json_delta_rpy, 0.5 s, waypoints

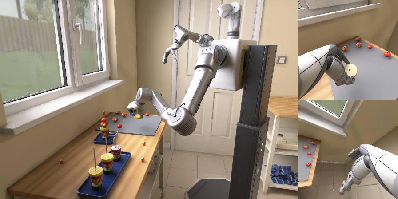R 559 -59 430, 0 0 -100, 100 0 0, 104, tips 9 -10 133, 25 112 135, 7 113 135, -11 113 131. L 509 355 100, 13 -40 -91, -96 -29 0, 28, tips 13 -17 134, 17 -76 135, 7 -47 73, -11 -44 65. Base. Camera -397 1192 536, 67 -70 -26, -73 -69 -1

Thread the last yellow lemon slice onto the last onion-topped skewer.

{"right": {"position": {"x": 0.9, "y": -0.3, "z": -0.5}, "rotation": {"roll": 0.0, "pitch": -0.1, "yaw": 0.0}}, "left": {"position": {"x": -78.5, "y": 98.4, "z": 41.1}, "rotation": {"roll": 0.1, "pitch": 0.4, "yaw": 15.5}, "grip": 0.13, "thumb": {"thumb_x": 0.8, "thumb_y": -11.1, "thumb_z": -1.8}, "index": {"index_x": 1.1, "index_y": 11.0, "index_z": -2.2}, "middle": {"middle_x": 0.0, "middle_y": -1.0, "middle_z": -5.0}, "ring": {"ring_x": 0.0, "ring_y": -1.6, "ring_z": -4.1}}, "base": {"forward": 0.0, "left": -0.2, "turn_left": 0.0}}
